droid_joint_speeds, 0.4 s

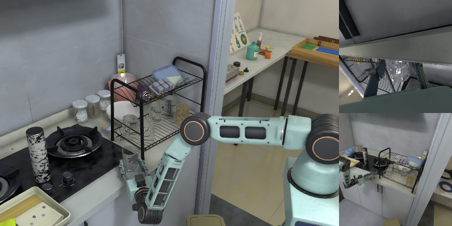R joints 7 94 17 73 45 -96 -22, 665 -188 24, 55 -83 4, 84 55 -2, 62. Torso joints 436. Base. Camera 270 849 860, 20 -86 -48, -97 -25 4

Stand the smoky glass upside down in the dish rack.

[0.01, -0.07, 0.00, 0.09, 0.01, -0.02, 0.00, 0.62, 0.000, 0.000, 0.000, 0.000]
